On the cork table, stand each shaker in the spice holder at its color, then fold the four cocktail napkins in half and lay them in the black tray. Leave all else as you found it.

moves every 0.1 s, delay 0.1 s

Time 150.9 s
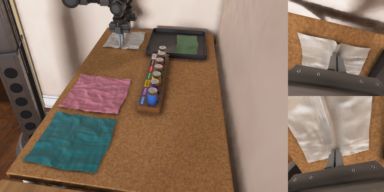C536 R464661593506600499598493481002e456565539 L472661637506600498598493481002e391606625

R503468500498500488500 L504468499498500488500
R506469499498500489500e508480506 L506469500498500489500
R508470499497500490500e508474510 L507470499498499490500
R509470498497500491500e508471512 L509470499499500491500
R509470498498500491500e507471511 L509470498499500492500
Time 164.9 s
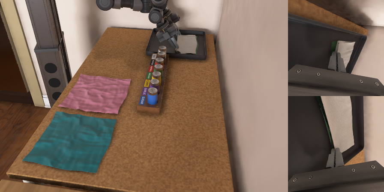C536 R542660575556582489581443486002e506563533 L550660619557582490580442486002e441608621

L499501500
hold
R500500500 L500500500
hold
R500500500500500500514 L500499500500500500514
hold
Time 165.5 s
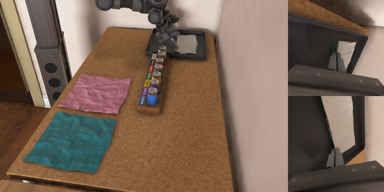C536 R542661575556582489581443486002e506563533 L550661619557582490580442486002e441609621

L500500500
hold
hold
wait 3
R497496501 L497495500
R493491501 L493491501
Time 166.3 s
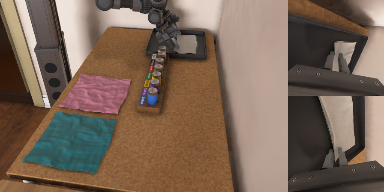C536 R542660575556582489581443486016e506563533 L550660619557582490580442486016e441609621

R490485502501500500500 L489485501
R488481502 L488482502
R488479502 L488479502
R489479501 L489479502
R490479501 L489480502
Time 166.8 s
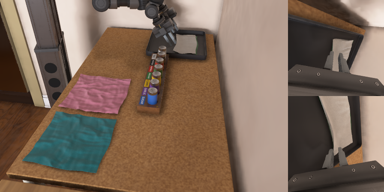C536 R536652576556582490581443485016e508560531 L544652620557582490580442486016e435610620

R490478502500500500524 L490478502500500501524
R490478502 L490478501
R491478502e504485508 L491478501
R491478502e505479512 L491479501
R491479502e505477514 L492479502
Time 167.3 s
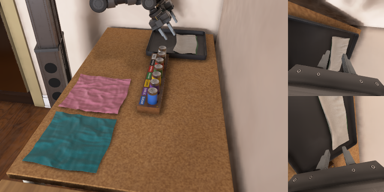C536 R532641576557582491581443485040e510555533 L540641621556582490581443486040e433610619

R492483501e503480513 L493483501
R495488501e502483511 L495488501
R498494499e501489506 L497494500
hold
hold
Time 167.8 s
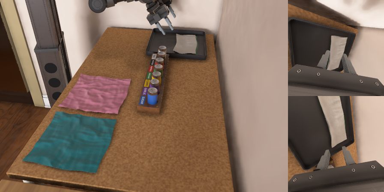C536 R529636577557582490581443486040e511548537 L537636621556582490581443486040e432610618

hold
hold
Le500502506
Le500502511
hold
hold
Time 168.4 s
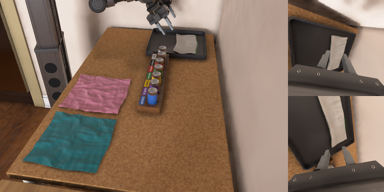C536 R529636577556582490581443485040e511548537 L537636621556582490581443486040e432611621

hold
hold
B499500500
B492500500
B479500500
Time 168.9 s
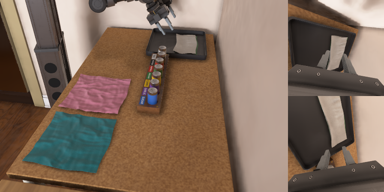C536 R529636577556582490581443485040e510548537 L537636621556582490581443486040e431611620

B463500500
L495496499500500499500 B450500500
B441500500
B438500499
B440500499
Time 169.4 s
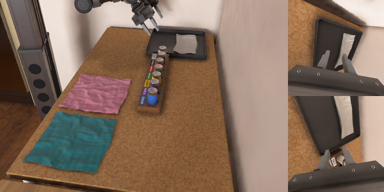C536 R503636574557582490581443485040e485548534 L511636618557582490581443486040e406611617

B447500500
B458500500
B473500500
B488500499
B498500494
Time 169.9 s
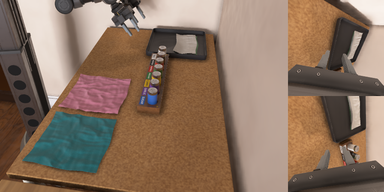C536 R484636571557582490580442485040e466548531 L492635615557582490580442486040e387611615

B501500484
B500500471
L499499498 B500500458
R497498498 L498498497 B500500447
R499499498 B500500438
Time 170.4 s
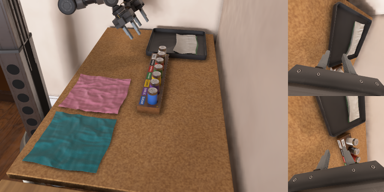C536 R485636557555582484578443476040e463548519 L498636600555582484578443477040e393611611

B500500430
B500500424
R500500499 L500500499 B500500420
R498499499 B500500417
B500500418
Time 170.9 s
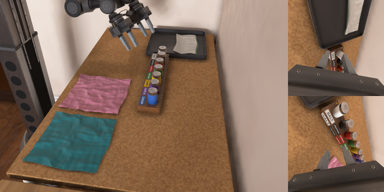C536 R480636522549582470569443456040e448548492 L505636560548582470569443456040e407611600

B500500419
B500500424
B500500429
B500500438
B500500447
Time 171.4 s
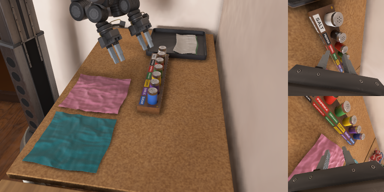C536 R467636492539582458555443439040e428548471 L500636522539582458556443440040e416611586

L500499501 B500500457
R501500501 B500500469
L501500502 B500500481
R501500502
L500500502
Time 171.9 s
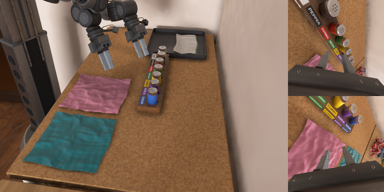C536 R459636481535582454549443434040e418548465 L495636508534582454549443434040e418611580

hold
L500500501
R500500500
hold
hold
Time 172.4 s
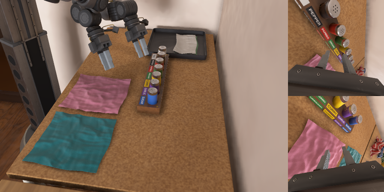C536 R460636482535582454549443434040e419548465 L496636509534582454549443435040e418611580

R496501496501497501500e499494492 L492501499501497501500
R492503491501493502500e498488484 L484503497501493502500
R488505485502488503500e493486472 L473505495502488503500
R486507482503486504500 L467506494502486504500
R484507480503484505500e479496456 L463507494503485505500
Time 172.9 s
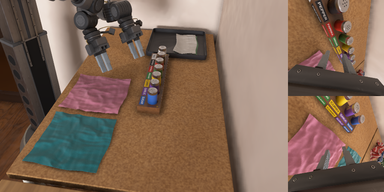C536 R456638477537584461559446440040e416544456 L487638507537584461560446441040e428612593

R484507480503484505500 L462508493503485505500
R483507480503484505500 L462508493503485505500
R483507480504484505500 L462508494503484505500
R483507481504484505500 L462507494503484505500
R483507481503484504500 L462506494504484505500
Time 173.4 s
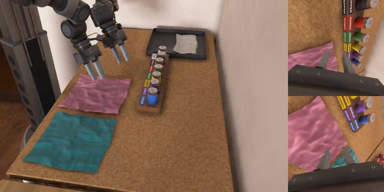C536 R448641468538589476577455456040e404541437 L470642505539589475577454456040e451604593

R484508482503484504500e471498469 L463506493503485505500
R485509483503484505500e467504469 L463507493503485505500
R487510485504485506500e468508474 L467510494503486506500
R488512486504487507500 L470512494504487508500
R489515487504489510500 L474516494504490511500
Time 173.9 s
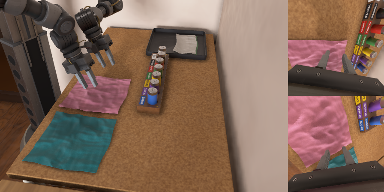C536 R441646460535593490590464474040e391542424 L453646502535593490589463475040e451602581

R490517489503492512500 L479517495503492513500
R494515492503495511500 L486515496502495512500
R496511496502497509500 L491511498502497508500
R498506498 L496506499501499504500
R499502499
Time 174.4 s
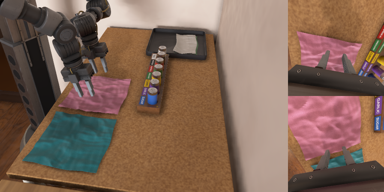C536 R438652456520598496596479481040e391543425 L447652500521598496596479481040e438606577

hold
hold
hold
R502505501501500504500 L501504500501500503500
R503510502501499508500 L502509501502500508500
R503515503502499512500 L503514502502500512500
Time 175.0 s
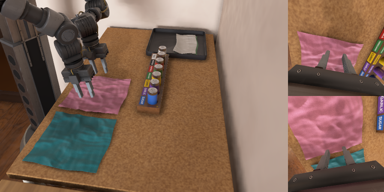C536 R438654456516599497597484481040e394544427 L447654500516599497597483481040e434607576

R503516502502500513500 L503517503502500514500
R503519502502500512500 L503520503502500512500
R503520502501500508500e509521520 L502521502502500508500
R502518501501500504500 L502518501
R500513501 L501513500
